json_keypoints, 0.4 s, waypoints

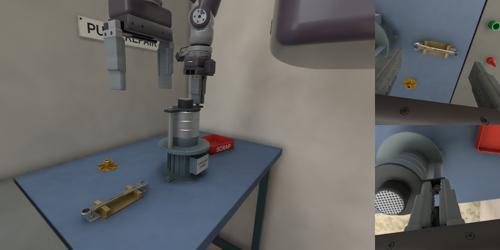R 386 -52 218, 1 0 -100, 2 -100 0, 12. L 323 215 269, -1 0 -100, 0 100 0, 94. Base. Camera 56 447 276, 58 -79 -23, -80 -60 3
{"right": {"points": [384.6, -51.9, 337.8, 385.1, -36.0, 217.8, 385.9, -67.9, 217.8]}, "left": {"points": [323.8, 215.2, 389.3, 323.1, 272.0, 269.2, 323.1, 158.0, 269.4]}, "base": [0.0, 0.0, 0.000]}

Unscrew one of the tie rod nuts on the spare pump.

{"right": {"points": [383.6, -50.9, 337.0, 392.5, -28.8, 217.1, 376.0, -72.7, 216.9]}, "left": {"points": [324.1, 215.1, 389.2, 323.3, 271.8, 269.1, 323.3, 157.8, 269.3]}, "base": [0.1, 0.0, 0.000]}
